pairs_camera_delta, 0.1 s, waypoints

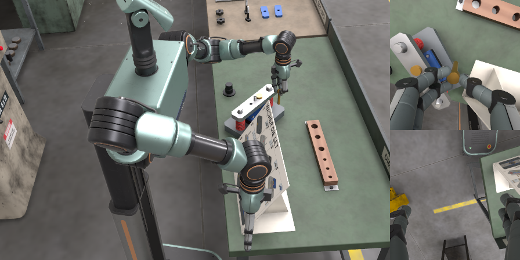R 145 234 1175, 7 71 70, 20 -70 69, 126, tips 0 -75 146, 12 74 147, -12 74 147. L 342 -160 1838, 6 68 73, 27 70 -66, 8, tips 0 13 145, 12 -14 146, -12 -10 146. Base. Camera 2358, -7 -71 -70

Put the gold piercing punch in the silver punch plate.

R: position x=+0 y=+0 z=+0 rotation rx=+0.0 ry=+0.1 rz=-0.1 index index_x=+0 index_y=+0 index_z=+0 middle middle_x=+0 middle_y=+0 middle_z=+0 | L: position x=+0 y=+1 z=+0 rotation rx=+0.1 ry=+0.1 rz=+0.2 grip=-8 thumb thumb_x=+0 thumb_y=-15 thumb_z=-6 index index_x=+0 index_y=+13 index_z=-5 middle middle_x=+0 middle_y=+10 middle_z=-4 | base forward=-5 left=-29 turn_left=+8.2
